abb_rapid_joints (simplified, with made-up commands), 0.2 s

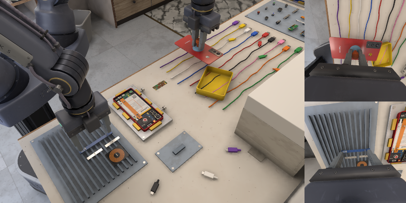R joints -16 32 -16 109 -17 42 42, 437 -198 843, 0 0 -100, 46 89 0, 75. L joints 10 48 19 68 -37 70 -100, 592 235 879, 0 0 -100, 89 -46 0, 18. Torso joints 463. Camera 738 -456 1372, -29 60 -75, 92 39 -5
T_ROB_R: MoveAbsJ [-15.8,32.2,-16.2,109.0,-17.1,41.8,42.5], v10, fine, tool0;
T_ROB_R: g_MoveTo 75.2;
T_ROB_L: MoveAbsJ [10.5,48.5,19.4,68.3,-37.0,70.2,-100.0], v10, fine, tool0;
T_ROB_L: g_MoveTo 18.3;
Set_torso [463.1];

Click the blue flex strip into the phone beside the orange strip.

T_ROB_R: MoveAbsJ [-15.3,33.8,-16.2,109.3,-17.2,39.8,42.5], v40, fine, tool0;
T_ROB_L: g_MoveTo 0.3;
